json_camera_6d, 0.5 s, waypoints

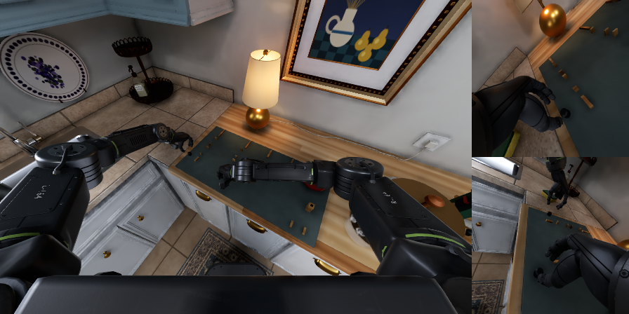R -55 105 680, -18 69 71, -48 -69 55, 34, tips 12 16 105, 20 62 106, 6 63 106, -9 34 56, -18 33 50. L -248 -47 798, 1 62 78, -52 67 -53, 34, tips 12 -16 104, 20 -63 106, 5 -63 105, -9 -34 55, -18 -33 50. Base. Head 0 52. Camera 662, -1 -62 -79
{"right": {"position": [-0.055, 0.105, 0.680], "rotation": [-0.862, 0.237, -0.449, -0.475, -0.688, 0.549], "gripper": 0.034, "thumb": [0.012, 0.016, 0.105], "index": [0.020, 0.062, 0.106], "middle": [0.006, 0.063, 0.106], "ring": [-0.009, 0.034, 0.056], "little": [-0.018, 0.033, 0.050]}, "left": {"position": [-0.248, -0.047, 0.798], "rotation": [0.852, 0.406, -0.330, -0.523, 0.670, -0.526], "gripper": 0.034, "thumb": [0.012, -0.016, 0.104], "index": [0.020, -0.063, 0.106], "middle": [0.005, -0.063, 0.105], "ring": [-0.009, -0.034, 0.055], "little": [-0.018, -0.033, 0.050]}, "base": [0.000, 0.000, 0.000], "head": [0.001, 0.907]}

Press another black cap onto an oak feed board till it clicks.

{"right": {"position": [-0.058, 0.104, 0.683], "rotation": [-0.862, 0.233, -0.449, -0.473, -0.687, 0.551], "gripper": 0.034, "thumb": [0.012, 0.016, 0.105], "index": [0.020, 0.062, 0.106], "middle": [0.006, 0.063, 0.106], "ring": [-0.009, 0.034, 0.056], "little": [-0.018, 0.033, 0.049]}, "left": {"position": [-0.248, -0.047, 0.798], "rotation": [0.852, 0.405, -0.330, -0.523, 0.671, -0.526], "gripper": 0.034, "thumb": [0.012, -0.016, 0.104], "index": [0.020, -0.063, 0.106], "middle": [0.005, -0.063, 0.105], "ring": [-0.009, -0.033, 0.055], "little": [-0.017, -0.033, 0.049]}, "base": [0.000, 0.000, 0.001], "head": [0.001, 0.907]}
